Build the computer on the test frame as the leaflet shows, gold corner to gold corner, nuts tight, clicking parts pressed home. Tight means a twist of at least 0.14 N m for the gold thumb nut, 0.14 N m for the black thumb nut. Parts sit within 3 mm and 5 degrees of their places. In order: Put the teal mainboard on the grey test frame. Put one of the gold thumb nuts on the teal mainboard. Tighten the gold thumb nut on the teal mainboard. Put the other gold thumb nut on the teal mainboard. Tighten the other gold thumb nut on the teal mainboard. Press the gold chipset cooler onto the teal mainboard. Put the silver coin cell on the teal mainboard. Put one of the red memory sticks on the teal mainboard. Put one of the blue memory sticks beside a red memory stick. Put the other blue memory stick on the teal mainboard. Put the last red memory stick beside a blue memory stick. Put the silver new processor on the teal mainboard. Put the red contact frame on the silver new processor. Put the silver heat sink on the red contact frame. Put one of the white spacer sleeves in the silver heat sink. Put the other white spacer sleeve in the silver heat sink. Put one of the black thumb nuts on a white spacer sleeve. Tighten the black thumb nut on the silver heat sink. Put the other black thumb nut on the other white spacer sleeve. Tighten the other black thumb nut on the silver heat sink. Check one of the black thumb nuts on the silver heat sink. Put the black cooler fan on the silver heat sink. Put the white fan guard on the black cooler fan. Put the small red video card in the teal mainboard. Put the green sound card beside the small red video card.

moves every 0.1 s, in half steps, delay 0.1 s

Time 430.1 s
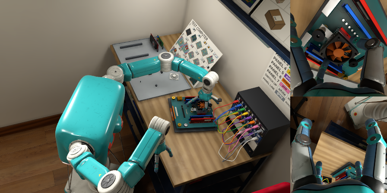C547 R527768412500600500495500600126t500427623i572500623m500572623r428500623e487723351 L603805523500600501510501400065t500539623i595500609m500461623r405500609e545761565

hold
hold
L499498501
hold
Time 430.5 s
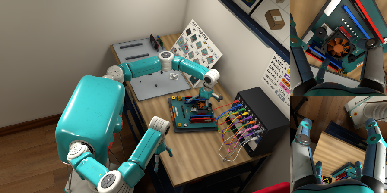C547 R527768412500600500495500600126t500427623i572500623m500572623r428500623e487723351 L603801523500600501510501400065t500539623i596500609m500461623r404500608e545759565

Lt500502501i499500501m500498501r501500501
Lt500510502i494500505m500490502r506500505
Lt500520502i486500510m500479502r515500510
Lt500527500i480500513m500472500r520500513
Li482500510m500477498r517500510
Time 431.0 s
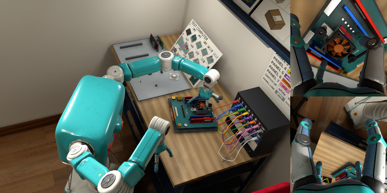C547 R527768412500600500495500600126t500427623i572500623m500572623r428500623e487723351 L603801523500600501510501400095t500554626i587500615m500446626r413500615e545759565

Lt500513497m500486497
Lt500506498
hold
hold
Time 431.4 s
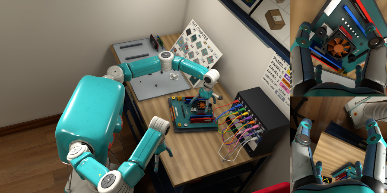C547 R527768412500600500495500600126t500427623i572500623m500572623r428500623e487723351 L603801523500600501510501400126t500572623i573500623m500428623r426500623e545759565

L497472503t500489500i491500500m500508500r509500500
L493450510500498500500t500487500i488500500m500512500r513500500
L480458540500492500500t500489500i489500500m500511500
L468482572500486500500t500493499i490500499m500510499r510500499
